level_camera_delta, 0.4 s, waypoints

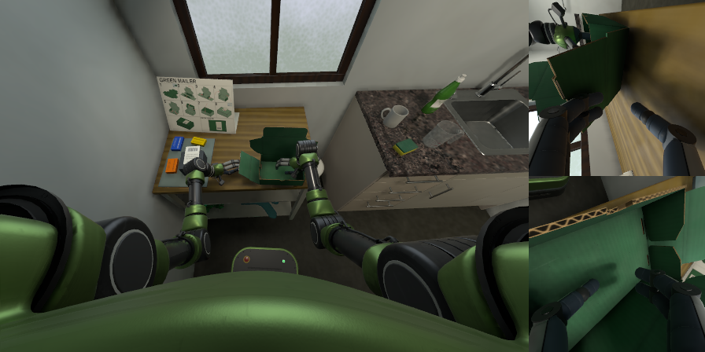R 101 826 478, -58 79 19, -75 -62 24, 49, tips 0 -33 145, 12 33 146, -12 33 147. L -135 809 482, 87 32 37, -35 94 2, 38, tips 0 28 146, 12 -27 146, -12 -27 147. Base. Camera 864, 0 88 47, 100 0 0

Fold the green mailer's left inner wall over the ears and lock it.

R502508498500500501532t500468498i500500500m500500500 L570473496502492503512t500506500i500493500m500494500 B500500500
